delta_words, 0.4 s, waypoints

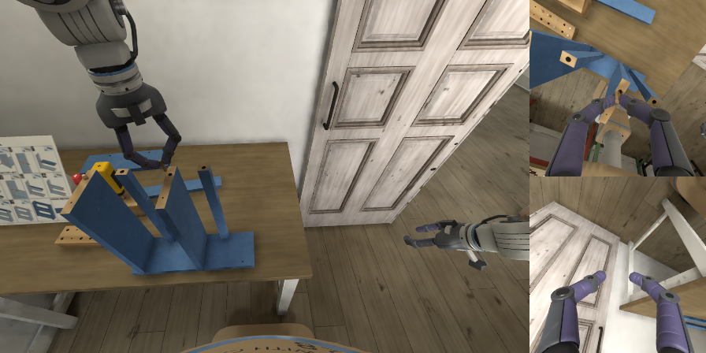R 440 587 293, -18 86 48, -86 9 -49, 34, tips 0 -26 146, 0 25 146. L -204 290 300, 0 100 0, 83 0 55, 2, tips 0 9 145, 0 -10 146. Base. Camera 674, 0 75 66, 100 0 0

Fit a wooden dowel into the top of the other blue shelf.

R right 4 down 2 open 1t500499500i500500501 L right 4 ccw 1 close 2t500487494i500520490 B500500500
